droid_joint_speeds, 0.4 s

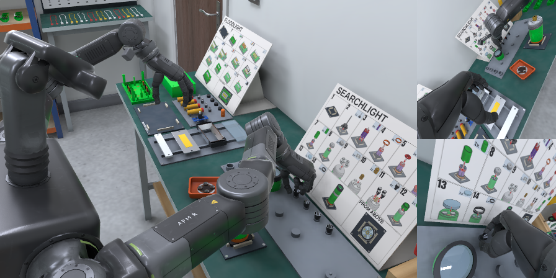R joints 100 -8 -96 41 -122 86 -89, 688 -1 829, 0 0 -100, 77 -64 0, 9, tips 15 29 124, 15 64 125, 7 43 74, -10 40 66, -22 39 59. L joints 107 73 -70 98 104 -80 -12, 493 350 1007, 0 0 -100, -77 64 0, 67, tips 15 -6 124, 21 -88 126, 4 -88 126, -13 -88 122, -28 -90 109. Torso joints 178. Base. Camera 33 -611 1533, 44 72 -53, 85 -52 0

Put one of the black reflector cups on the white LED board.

[0.00, 0.00, 0.00, -0.01, 0.00, -0.01, -0.01, 0.98, -0.001, 0.008, 0.001, 0.000, -0.009, 0.000, 0.000, 0.000, 0.000, 0.000, 0.000, 0.000, 0.000, 0.000, 0.000, 0.00, 0.00, 0.00, 0.00, 0.00, 0.00, 0.00, 0.31, 0.000, 0.000, 0.000, 0.000, 0.000, 0.000, 0.000, 0.000, 0.000, 0.000, 0.000, 0.000, 0.000, 0.000, 0.000, 0.000, 0.000, 0.000, 0.000]
